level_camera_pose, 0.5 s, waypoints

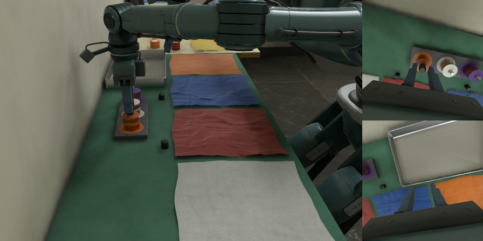R -50 336 1217, -25 97 -1, -5 0 100, 40. L -131 374 833, 1 100 0, -4 0 100, 28. Base. Camera 449, -1 45 89, 100 1 0
R488584554475597499495500600040 L467593458501600500496500600028 B500500500

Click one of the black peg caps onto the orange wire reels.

R487584554474596498495500600040 L467594458500600500496500600000 B501500500
